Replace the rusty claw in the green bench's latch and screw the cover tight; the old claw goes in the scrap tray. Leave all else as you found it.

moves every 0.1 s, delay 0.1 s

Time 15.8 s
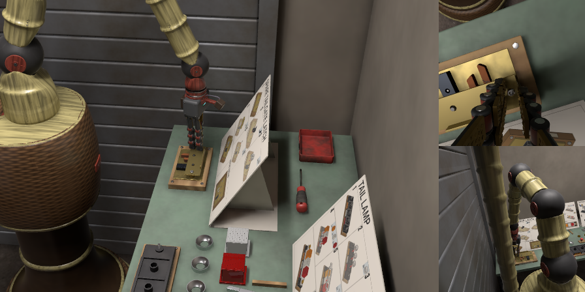C537 R480752594500600500537500593016e430591587

R499499499501546499500
R499499499501556500500
R499498499501557500500
R500498499500557500500
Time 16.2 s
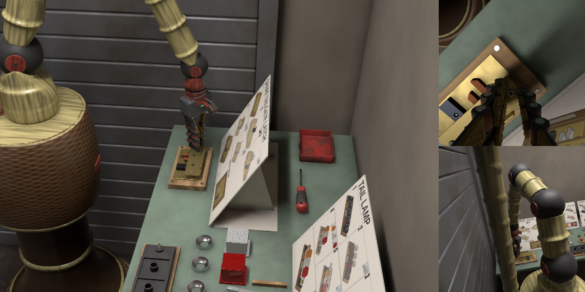C537 R480752594500600500585500552016e429591587

R499498499500557500500
R499499499500557500500
R499499498501557500500
R499499498501557500500
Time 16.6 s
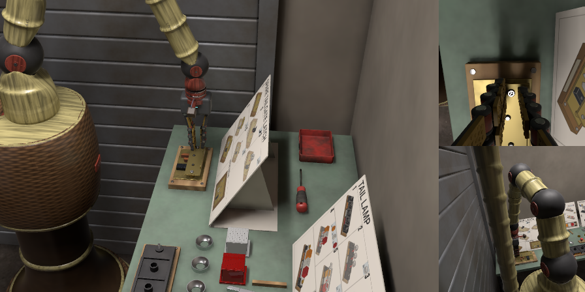C537 R480752594500600500598500482016e429591587

R499499499500557500500
R498499499500557500500
R498499499501557500500
R498499499501557500500
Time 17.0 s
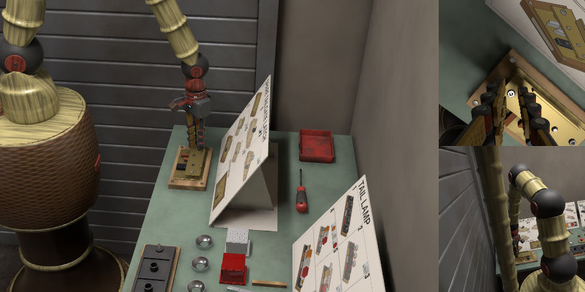C537 R480753594500600500552500415016e430592587

R499499499500557500500
R499499499500557500500
R499499500501557500491
R499499500501557500500
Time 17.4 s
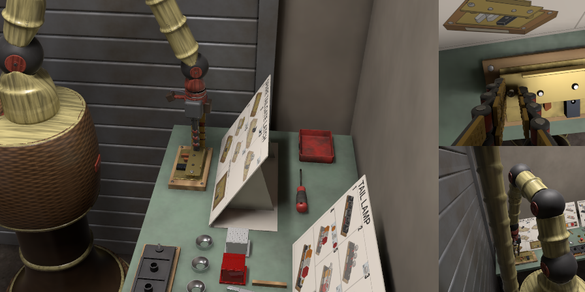C537 R480753594500600500472500404016e430592587

R499499499500553500500
R498498499500534500500
R499498499500509499500
R499498499500479499500
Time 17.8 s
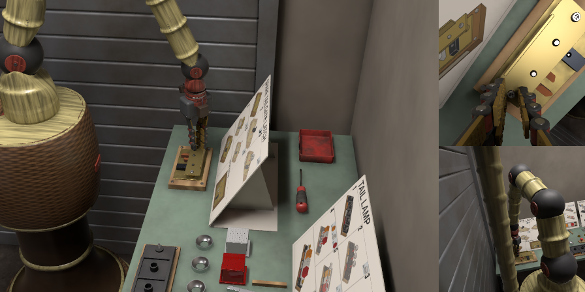C537 R480753594500600500416500445014e430592587

R499499499500455500500
R499498499500445500500
R499498499500443500500
R500498499499443500500
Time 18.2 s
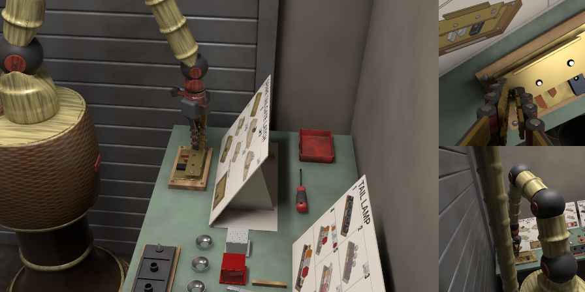C537 R480753594500600500454500411008e430592587

R500498499499443500500
R500498500500443500500
R499498500500443500500
R499498500500443500500
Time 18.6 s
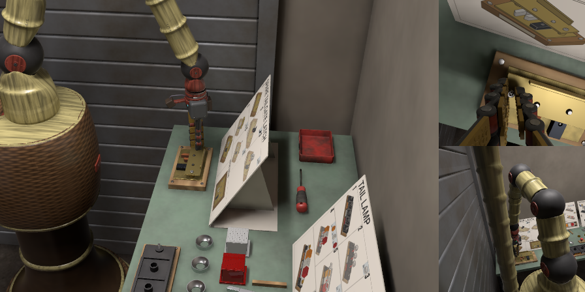C537 R480753594500600500545500411008e430592587

R499498500499443500500
R499498500499443500500
R499498500500443500500
R499498500500443500500
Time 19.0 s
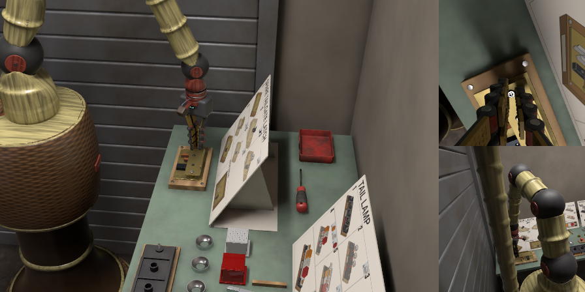C537 R480753594500600499593500464008e430592587

R499498500500443500500
R499498500500443500500
R499498500500443500508
R499498500500443500500
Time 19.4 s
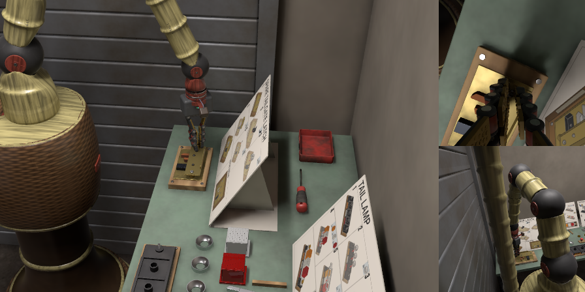C537 R480753594500600500589500545008e430592587

R499498500500447500500
R499497499500466500500
R499496499500491499500
R499497499501521499500
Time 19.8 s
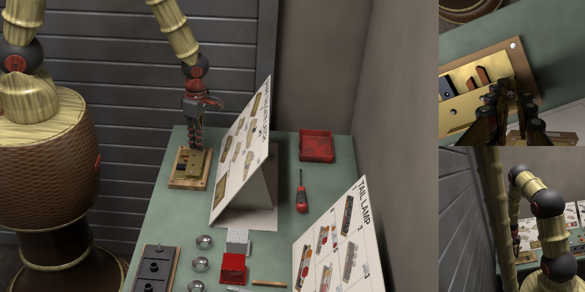C537 R480753594500600500539500592012e430592587

R499498499501544500500
R499498499501555500500
R499498499500557500500
R499498498500557500500
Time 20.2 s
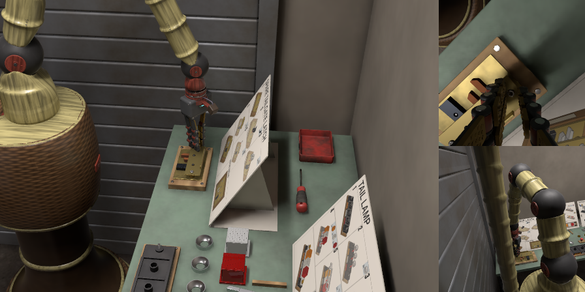C537 R480752594500600500579499561016e429591587

R500499499500557500500
R499499499501557500500
R499499499501557500500
R499498498500557500500
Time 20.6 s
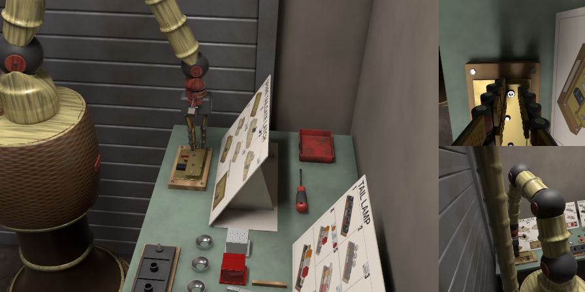C537 R480753594500600500596500472016e429592587

R499498498500557500500
R498499499501557500500
R498499499501557500500
R498499499500557500500
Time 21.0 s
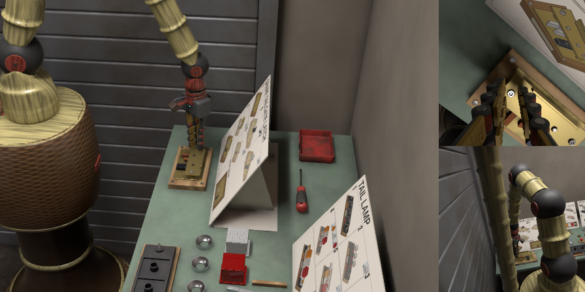C537 R480753594500600500543500410016e429592587

R499499499500557500500
R499500500500557500500
R499499499501557500491
R498499499501557500500
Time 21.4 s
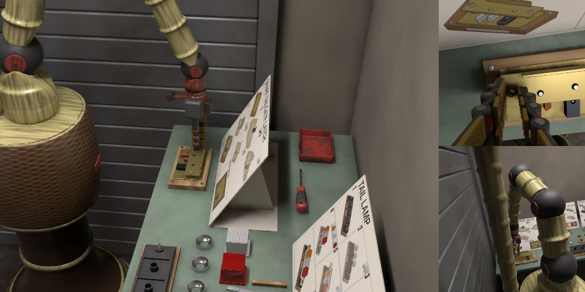C537 R480753594500600500472500404016e429592587

R498498499500553499500
R498498500500534500500
R499498500500509500500
R499499499500479500500
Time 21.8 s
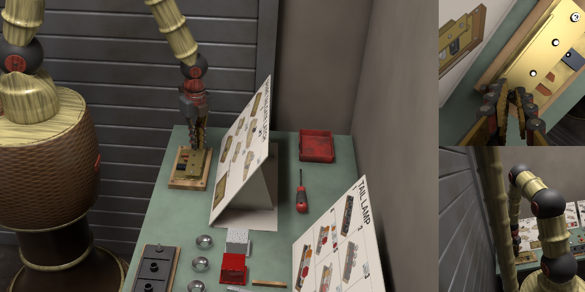C537 R480753594500600500416500445008e429592587

R499498500500455500500
R499498500500445500500
R499498500500443500500
R499498500500442500500
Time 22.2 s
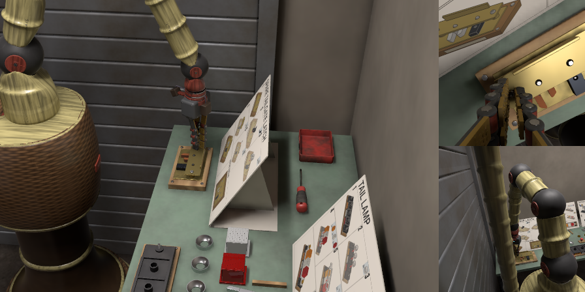C537 R480753594500600500454500411007e429592587

R499498500500442500500
R499498500500442500500
R499498500500442500500
R499498500500443500500
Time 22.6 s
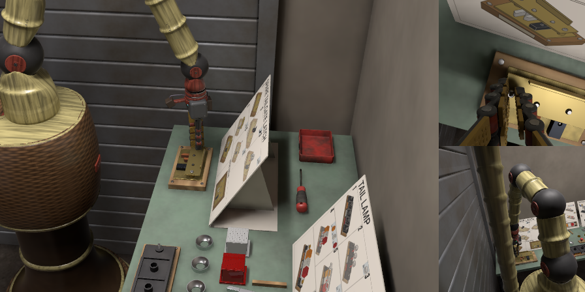C537 R480753594501600500545500411007e429592587

R499498500500443500500
R499498500500442500500
R499498500499442500500
R499498500499443500500
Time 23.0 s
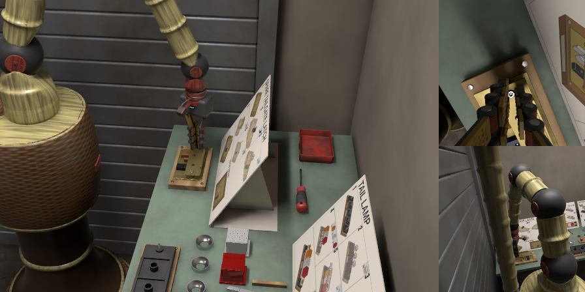C537 R480753594500600500593500464007e429592587

R499498500500443500500
R498498500500443500500
R498498499500443500509
R499498499500443500500
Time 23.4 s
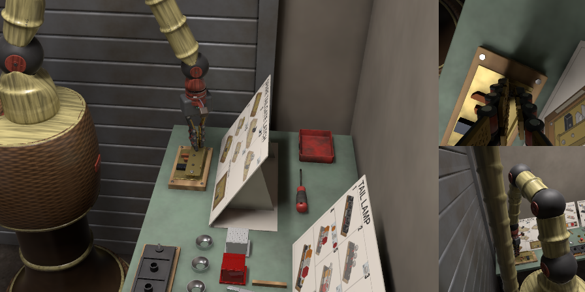C537 R480753594500600500589500546007e429592587

R499498499500447500500
R499497499500466500500
R499496499
hold
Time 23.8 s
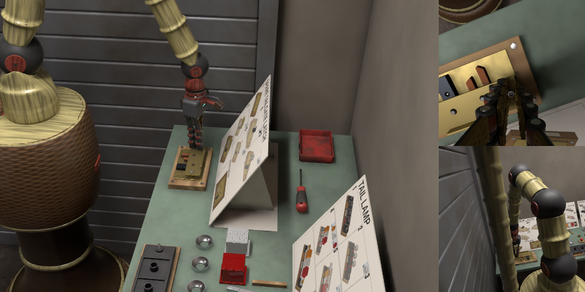C537 R480753594500600500538500592012e429592587

hold
hold
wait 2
R499499499500523500500
R500499499500546500500
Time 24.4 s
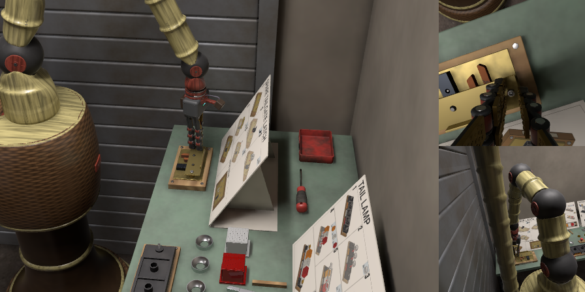C537 R480752594500600500537500593016e429591587

R500499499500556500500
R499499499500557499500
R499499499500557499500
R499498499501557500500
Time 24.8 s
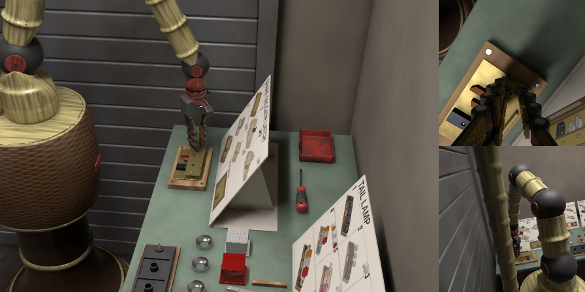C537 R480753594501600500594500534016e429592587

R499498499501557500500
R499498498500557500500
R499499499500557500500
R499499499501557500500
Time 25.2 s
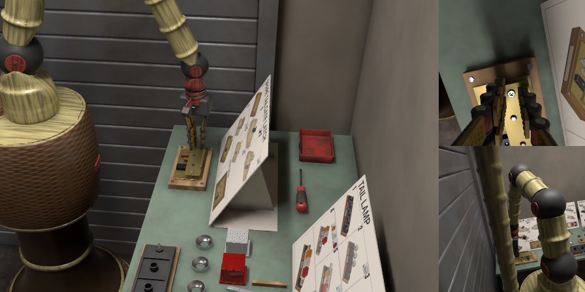C537 R480752594500600500592500462016e429592587

R498499499501557500500
R499499499500557500500
R499499499500557500500
R499499499501557500500
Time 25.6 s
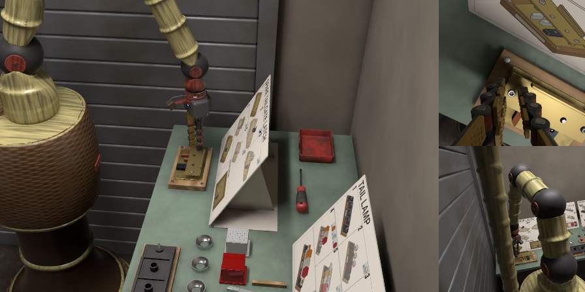C537 R480753594500600500534500406016e429592587

R498499499501557500500
R498499499500557500491
R499499499500557500500
R499498500500553499500
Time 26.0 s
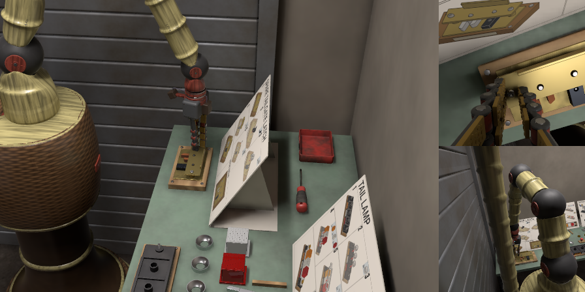C537 R480753594500600500443500418016e429592587

R499498500500534499500
R499498499500509500500
R499498499500479500500
R499499499500455500500
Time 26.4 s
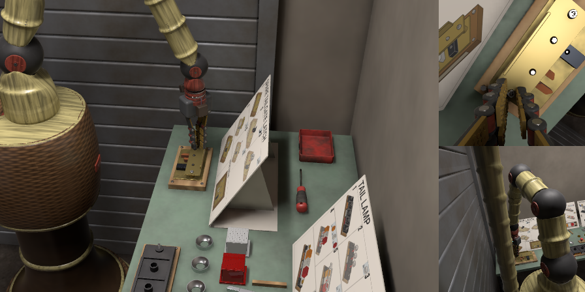C537 R480753594500600500416500445009e429592587

R499498499500444500500
R500498499500443500500
R500498499500443500500
R500498499500443500500
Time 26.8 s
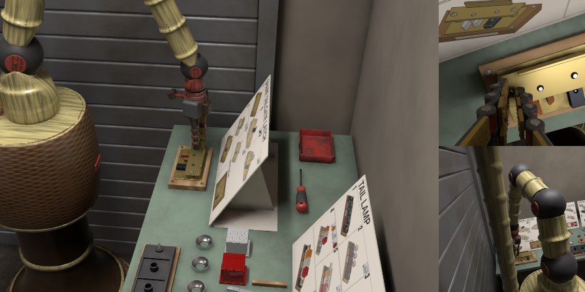C537 R480753594500600500484500401008e429592587

R500498500499443500500
R500498500499443500500
R499498500500443500500
R499498500500443500500
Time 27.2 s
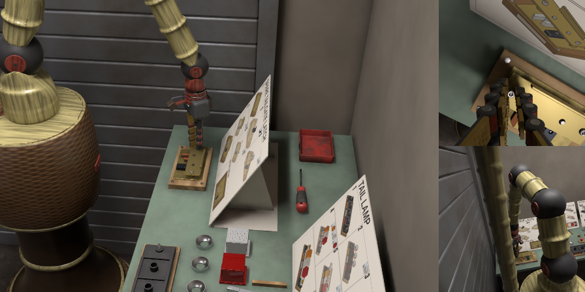C537 R480753594500600500555500416008e429592587

R499498500500443500500
R499498500500443500500
R499498500500443500500
R499498500500443499500
